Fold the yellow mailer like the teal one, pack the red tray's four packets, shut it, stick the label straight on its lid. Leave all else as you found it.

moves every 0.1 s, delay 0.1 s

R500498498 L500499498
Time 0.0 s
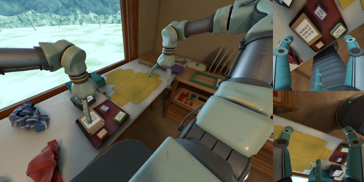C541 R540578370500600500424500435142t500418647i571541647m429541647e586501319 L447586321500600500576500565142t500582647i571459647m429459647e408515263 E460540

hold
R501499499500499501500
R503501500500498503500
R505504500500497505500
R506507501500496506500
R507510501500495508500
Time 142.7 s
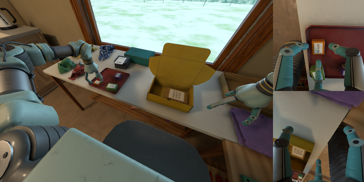C549 R606594304498599513448510415142t500418647i571541647m430541647e639546234 L422620381500600500486500599063t500540646i534480647m466480647e389544321 E523549

L501508499
hold
hold
hold
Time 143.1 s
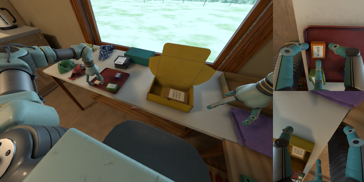C549 R606594304498599513448510415142t500418647i571541647m430541647e639546234 L422624381500600500487500599063t500540646i534480647m466480647e389545321 E523549

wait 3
L501498498
hold
hold
L501498499
hold
hold
L500498499t500495500i496502500m504503500
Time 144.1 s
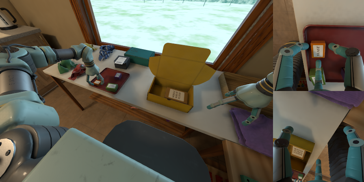C549 R606594304498599513448510415142t500418647i571541647m430541647e639546234 L423623380500600500486500599063t500540646i534480647m466480647e389545321 E523549

hold
L499498499i496502500
Lt500498500i496502499m504502499
L500499498t500494499i492505498m509505498
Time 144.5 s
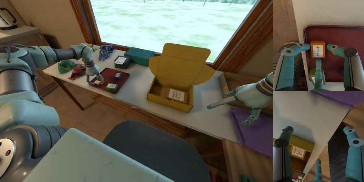C549 R606594304498599513448510415142t500418647i571541647m430541647e639546234 L422623381500600500487500599052t500535646i529483646m471483646e389545321 E523549

L500501498t500499500i499500500m500499500
L500503499m498499500
L500504499i504498501
hold
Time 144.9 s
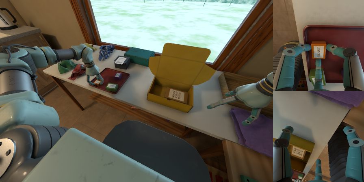C549 R606594304498599513448510415142t500418647i571541647m430541647e639546234 L422625380500600500487500599050t500534646i528483646m471483646e389545321 E523549

Li501500500
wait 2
Lt500496500i496502500m504502500
L499499498
Lt500496500i496502500
Lt500501500i500500501m504502500
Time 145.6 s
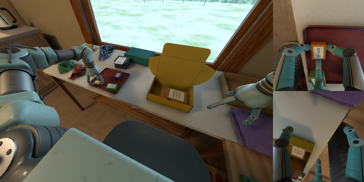C549 R606594304498599513448510415142t500418647i571541647m430541647e639546234 L422625380500600500487500599046t500531646i527484647m474485646e389546321 E523549

Lt500501500i501500500
Lt500498500i497502499m502501500
Lt500493498i491505497m506504498
Lt500489497i486508495m511506496
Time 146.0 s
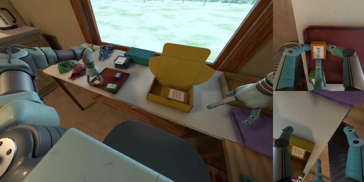C549 R606594304498599513448510415142t500418647i571541647m430541647e639546234 L422625380500600500487500599044t500531647i527484647m476486646e389546321 E523549

Lt500489496i486509494m512507494
Lt500488497m512507495
Li488510495m511506496
Lt500489496m510505496
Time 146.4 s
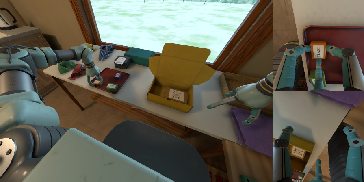C549 R606594304498599513448510415142t500418647i571541647m430541647e639546234 L422625380500600500487500599039t500529646i524485646m478488645e389546321 E523549

Lt500489496
hold
hold
L501485499
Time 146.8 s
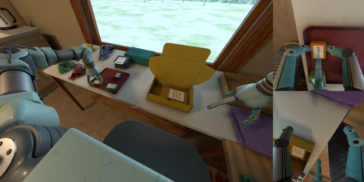C549 R606594304498599513448510415142t500418647i571541647m430541647e639546234 L422625380500600500487500599039t500529646i524485646m479487645e389546321 E523549

L502470499
L510450497
L520439494
L539442490
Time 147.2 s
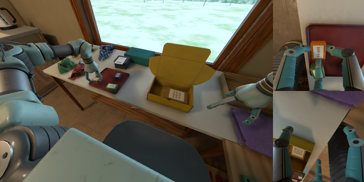C549 R606594304498599513448511415142t500418647i571541647m430541647e639546234 L426609379500600500486500599039t500529646i524485646m479487645e389541320 E523549

L557455487i488511494
L570470484500501500500
L576481483
L578487481e540486525
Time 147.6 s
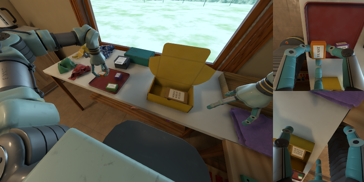C549 R606594304498599513448510415142t500418647i571541647m430541647e639545234 L450599375500600500487500599039t500529646i524485646m479487645e396534325 E523549

L578491481e546486526
L578493481
L578496481
L579498481
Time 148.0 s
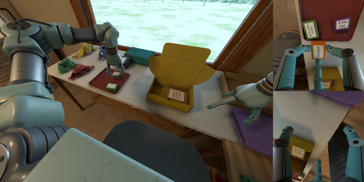C549 R606594304498599513448510415142t500418647i571541647m430541647e639545234 L477597368500600500487500599039t500529646i524485646m479487645e413530334 E523549

L579499482
L578500482i488512495m509505497
L578500482
L578501482
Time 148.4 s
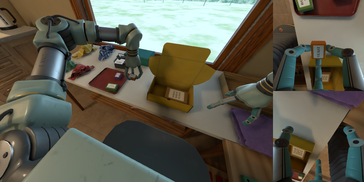C549 R606594304498599513448510415142t500418647i571541647m430541647e638545234 L504597362500600500487500599039t500529646i525485646m479487645e434529341 E523549

L578503482
L577507482
L572516483
L555535486
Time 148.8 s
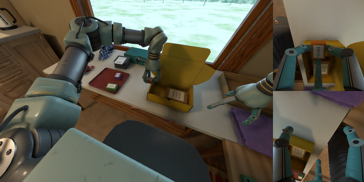C549 R605594304498599514448510415142t500418647i571541647m430541647e638545234 L527600357500600500487500599039t500529646i525485646m479487645e459531342 E523549

L534554491
L515560496
L504554499t500488496m507506497
L500538499
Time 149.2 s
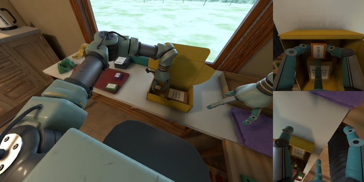C549 R605594304498599513448510415142t500418647i571541647m430541647e638545234 L537621355500600500487500599039t500529646i525485646m479487645e469543343 E523549

L499523499
L499510499
hold
hold
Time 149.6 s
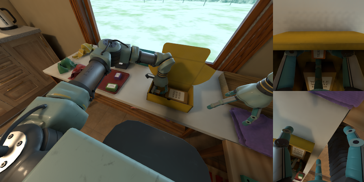C549 R605594304498599514448511415142t500418647i571541647m430541647e638545234 L537625355500600500487500599039t500529646i525485646m479488645e469548343 E523549

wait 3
L498499499
L497499500
hold
hold
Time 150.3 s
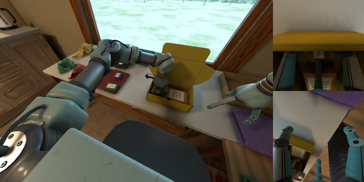C549 R605594304498599514448510415142t500418647i571541647m430541647e638545234 L536625355500600500487500599039t500529646i525485646m479488645e469548343 E523549

hold
L499498499t500491497i491509496m506504498
Lt500497499i497503499m502501499
L499497499t500501500i501500500m499500500
L499496499t500502500i502499500m498499500
L499494499t500503500i503499500m497498500
L498490499t500504500i503498500m496498500
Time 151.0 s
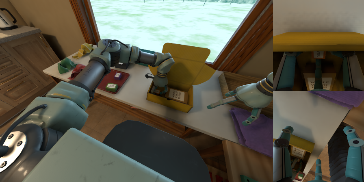C549 R605594304498599514448510415142t500418647i571541647m430541647e638545234 L536624355500600500487500599044t500532647i527484647m477487646e469547343 E523549

L498480499
L499469500t500501500m496498500
L499458499m496498501
L497453500
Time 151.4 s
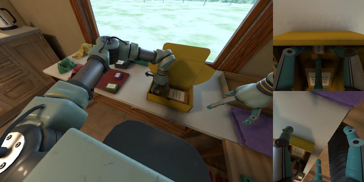C549 R605594304498599514448510415142t500418647i571541647m430541647e638545234 L536617355500600500487500599050t500535647i529483647m473485646e468541343 E523549

L490456503
L483464506m498499500
L484478505m499499500
L489489503
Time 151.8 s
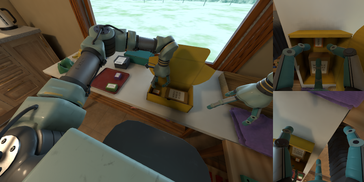C549 R605594304498599514448510415142t500418647i571541647m430541647e638545234 L533603357500600500487500599052t500534647i529483647m471483647e463533342 E523549

hold
hold
hold
L481495501500505500500t500508500i507496500m493496500
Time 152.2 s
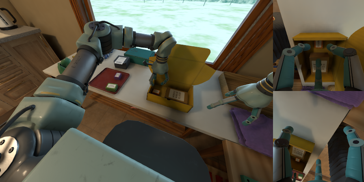C549 R605594304498599514448510415142t500418647i571541647m430541647e638545234 L532602357500600500487500599052t500534647i529483647m470483647e463533342 E523549

L461492504500511500500t500517500i515492500m486492500
L440491507500518500500
L429492508500522500500
L424495509500523500500t500503500m496498500
